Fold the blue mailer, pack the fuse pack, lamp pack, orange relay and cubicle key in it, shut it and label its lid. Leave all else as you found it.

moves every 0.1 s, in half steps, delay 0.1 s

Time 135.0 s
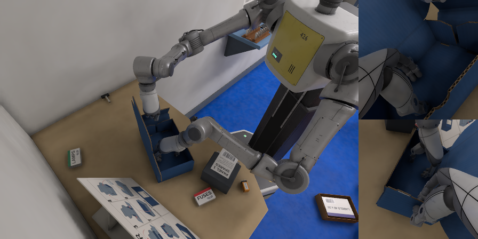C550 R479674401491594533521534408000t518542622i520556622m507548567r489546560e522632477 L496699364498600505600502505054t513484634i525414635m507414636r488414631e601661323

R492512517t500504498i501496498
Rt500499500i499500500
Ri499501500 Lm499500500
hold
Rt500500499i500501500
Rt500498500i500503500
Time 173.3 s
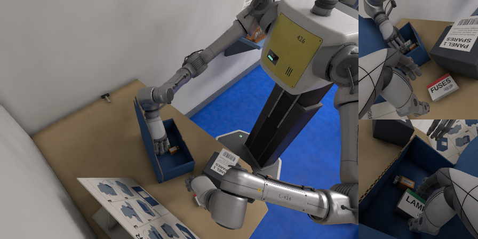C550 R488698376500600500531500405046t514520634i525581635m507581635r489581631e529656469 L528682312500600500545500411060t512487634i525411636m507411635r488411632e623633292

R502498502t500508499i500496500m500498500
Rt500502500i500499500m500499500r500499500
Rt500499500i500501500m500501500r500501500
hold
Ri500501500m500501500r500501500
Rt500499500i500501500m500501500r500501500
Rt500497500i500503500m500504500r500504500
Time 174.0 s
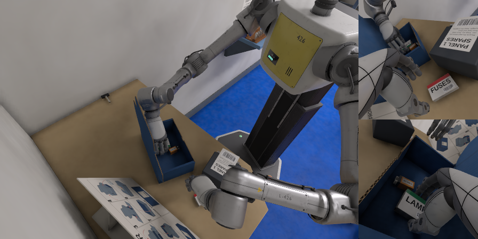C550 R488698375500600500531500405049t513518634i526583635m507583635r489582631e529656469 L528682312500600500545500411060t512487634i525411636m507411635r488411632e623633292

Rt499495500i500504500m500504500r500504500
Rt500497500r500505500
hold
Rm500501500
Ri499501500
R500490502
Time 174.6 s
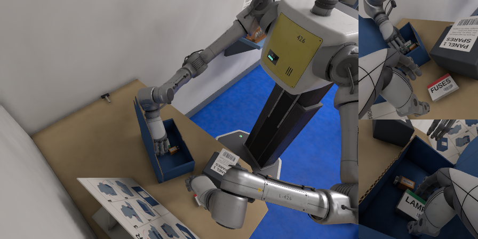C550 R488698375500600500531500405057t513514634i526587635m507587635r489588631e529656469 L528682312500600500545500411060t512487634i525411636m507411635r488411632e623633292

R500462502
R501426504i500499500
R501394510
R500382524498504500500t500502500i500498500m500498500r500498500
R496394553492510499500t500503500m500499500r500497500
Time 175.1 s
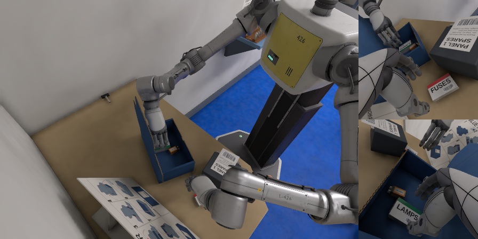C550 R488682376500600500531500405057t513514634i525587635m507588635r489588631e526652470 L528682312500600500545500411060t512487634i525411636m507411635r488411632e623633292

R490418584487516496500t500508500i500496500m500498500r500495500
R487448603485518496500t500503500i500497500m500497500r500498500
R487468607485520496500t501504500i500495500m500495500r500496500
R489478607485520496500t500503500i500496500m500495500r500496500
R487480607485520496500i500495500m500495500r500495500e531530584
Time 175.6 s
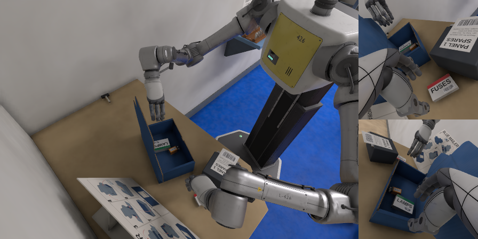C550 R486666398500599488516488402046t514520634i525582636m507583635r489583631e525655489 L528682313500600500545500411060t512487634i525411636m507411635r488411632e623633292

R487480605485520496500t500503500i500496500m500495500r500495500e534526578
R489482601485520496500t501503500i500495500m500495500r500495500
R491484588488518498500t501503500
R494488570492514497500t499500500i500499500m500499500
R498492539t500505499i500497499m500499499
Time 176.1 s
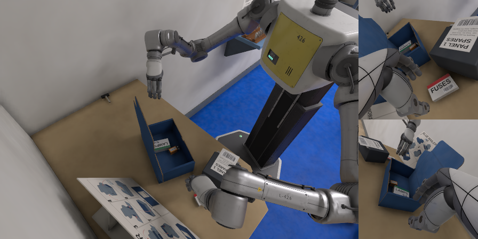C550 R483661422499597475499475403035t514524634i525575635m507576635r489576631e534661510 L528682313500600500545500411060t512487634i525411636m507411635r488411632e623633292

Rt500501500i501500500m500499500
R500500502500500500500i500499500
Rt500503500i500498500m500499500
R502498502t500498500i500501500m500501500
Rt499493501i499508502m499495497r500498499
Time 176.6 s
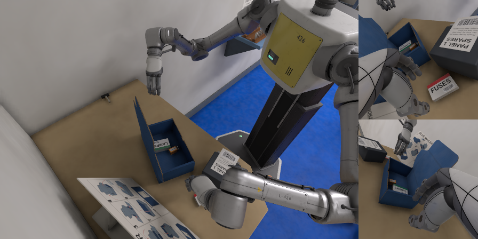C550 R482661425499597474497474403030t515527634i525573635m507574635r489575631e536662514 L528682312500600500545500411060t512487634i525411636m507411635r488411632e623633292

Rt497482502i497521503m499482484r499484491
Rt496477502i496530501m499473465r500469470
Rt496476499i495527497m501480456r500473454
Rt497484498i494517496m501492469r502487454
Rt498488497m501499482
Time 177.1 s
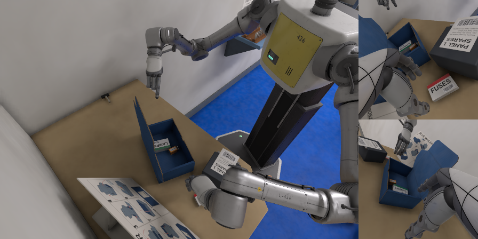C550 R482661425499597474497474403061t510499635i520606637m506547592r489543590e536662514 L528682312500600500545500411060t512487634i525411636m507411635r488411632e623633292

Rm500500492r501500491
Rr500500496
R498500502t500501500i500499500
R483502509503506504500t500507502i500495502m500500499
R468504513507512505500t501503500i500499500m500501500
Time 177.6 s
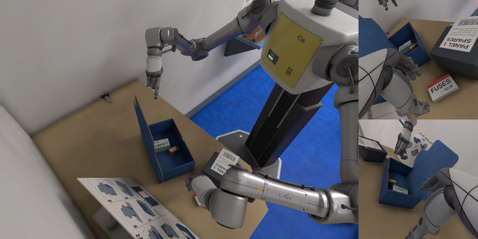C550 R482661425499597474496474403071t509491633i516611635m506547580r489543571e536662514 L528682312500600500545500411060t512487634i525411636m507411635r488411632e623633292

R460504516509514507500t501503500i500498501
R458504516507516507500t500501500i500495501
R458506516507516507500t500507501i500489502m500500498r500501498
R460506516509516507500t501503500i500497500m500499500r500501500
R460506516509514509500i500499499r500500501
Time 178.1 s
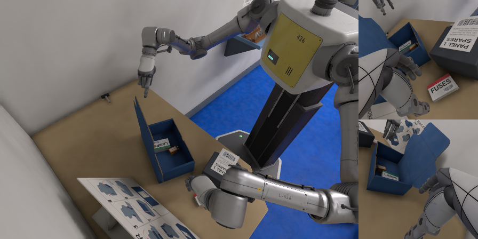C550 R471663429491598482485481403060t510499635i516601637m506548579r489544570e534660514 L528682312500600500545500411060t512487634i525411636m507411635r488411632e623633292

R460504516507514509500t500501499i500500499
R458504516507516507500t501503500i500498500
R460504516507516507500t501504500i500496500e492496485
R460506516509514507500t501505500
R460506514509514509500i500497500
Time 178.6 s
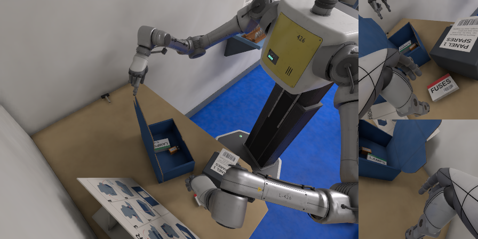C550 R459664433483598491473486405054t511503634i517599636m506547580r489543571e532658512 L528682312500600500545500411060t512487634i525411636m507411635r488411632e623633292

R458506516509516509500t501504499i500497499
R460506516507516509500t501504498i500497499
R460506516507514507500t501505496i499496497
R460506514507514507500t501505495i499494495
R460504514509514507500t501505495i500495495
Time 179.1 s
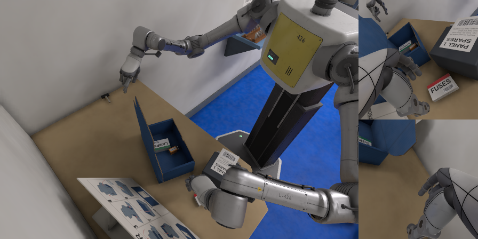C550 R448666437477597501461492408043t512511631i516592633m506547580r489543571e529656510 L528682312500600500545500411060t512487634i525411636m507411635r488411632e623633292

R460506514509516509500t501505495i500496495
R458506516507516509500t501504496i500496495
R458506516507514509500t500503500i500497500m500500499r500500499
R460504516509514507500t500499500i500499499m500501500r499500500
R460506516509516507500t500502497i500497497r499500500
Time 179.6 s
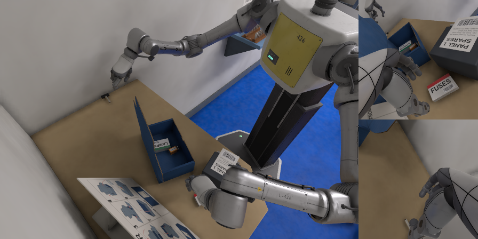C550 R436668442472595511450496414033t514517626i516585628m506547580r489543571e526653507 L528682312500600500545500411060t512487634i525411636m507411635r488411632e623633292

R460504514507516509500m500500501r500500501
R460506514507514509500t501505498i500496498
R460506514507514507500t501503499i501496499
R458506514509514507500t501504500
R458506514509514509500t501506500i501495500
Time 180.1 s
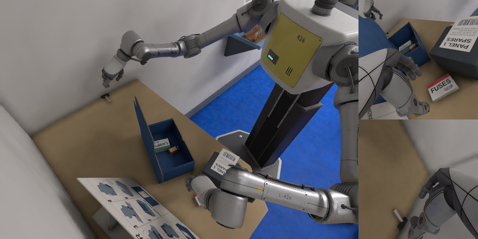C550 R425670446469593522439498421026t515521622i517580624m506547581r489543572e523650502 L528682312500600500545500411060t512487634i525411636m507411635r488411632e623633292

R458506516507516509500t501509500i500495500
R460506516507516509500t500504500i500495500
R464504513507514507500t501504500i501495500
R479502507505508505500t500501499i500498499r500500499
Rt501505499i501495499m500500498r500500497
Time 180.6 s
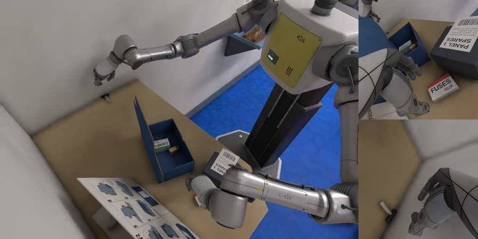C550 R414672449468589533429500430015t516529622i518573624m506547580r489543572e520647496 L528682312500600500545500411060t512487634i525411636m507411635r488411632e623633292

R503498504t500501500i500499500m501500500r500500499
Rt500502500i500497500m500500499
Rt500499501i500501501m500500501r500500502
Rr500500501
R503516495498502498500i500501500 L510506511
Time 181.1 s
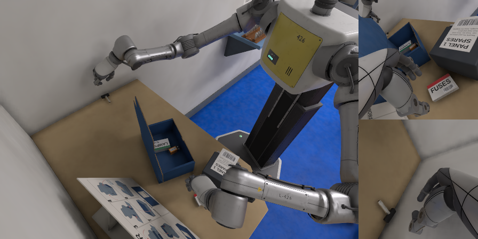C550 R414672450467588533429500430012t516531622i518571624m507547580r489543571e520647495 L528682312500600500545500411060t512487634i525411636m507411635r488411632e623633292

R504546487495506495500 L522518523
R502572488493510493500 L529532530
R497584494493508495500 L531544530
R489588510495504497500 L524552525e515522508
R483586521 L512554514
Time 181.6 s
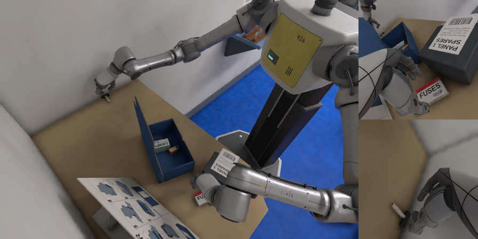C550 R413688447473591531425500434013t516530623i518571623m507547580r489543571e521649491 L534690318500600500545500411060t512487634i525411636m507411635r488411632e628636293

R481572525 L505546505
R485554520 L503536504
R492532513500500502500 L502520502
R499512508
L502498502
